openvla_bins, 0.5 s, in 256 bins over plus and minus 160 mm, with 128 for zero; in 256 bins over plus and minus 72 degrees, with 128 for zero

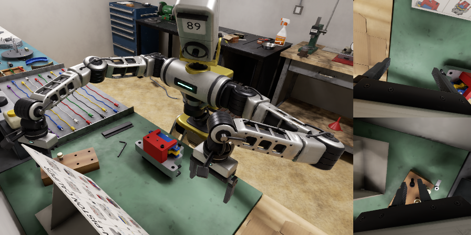R -448 158 757, -8 87 48, -96 -20 19, 28. L 94 196 645, -5 83 56, -73 -41 54, 110. Base. Camera 664, 6 -83 -56

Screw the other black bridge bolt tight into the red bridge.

128 128 128 128 128 128 17 128 128 128 128 128 128 255 128 128 128
